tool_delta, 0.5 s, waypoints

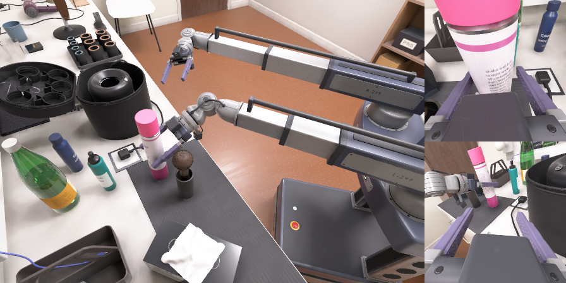R -136 538 764, -20 21 -96, -90 36 26, 80. L -179 588 441, -75 42 -51, -56 0 83, 77. Camera 1474, 2 76 65, 100 -2 0

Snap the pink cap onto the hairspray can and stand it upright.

R500500500 L483500463500500500503
